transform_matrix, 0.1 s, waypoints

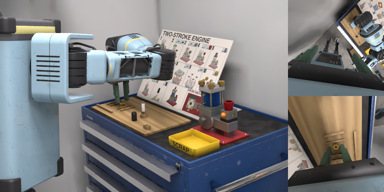R 510 -155 43, 1 0 -100, -83 56 -1, 29. L 361 -10 478, 0 0 -100, 0 -100 0, 110. Base. Camera -996 -889 558, 88 37 -29, 37 -93 -6
right matrix: -0.558 -0.830 0.013 0.510 -0.830 0.558 -0.001 -0.155 -0.006 -0.011 -1.000 0.043; gripper: 0.029
left matrix: 1.000 0.000 0.004 0.361 0.000 -1.000 0.002 -0.010 0.004 -0.002 -1.000 0.478; gripper: 0.110
base: 0.000 0.000 0.000

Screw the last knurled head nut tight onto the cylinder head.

right matrix: -0.561 -0.828 0.009 0.511 -0.828 0.561 -0.001 -0.155 -0.004 -0.008 -1.000 0.027
left matrix: 1.000 0.000 0.001 0.361 0.000 -1.000 0.000 -0.010 0.001 0.000 -1.000 0.478
base: 0.000 -0.001 0.000
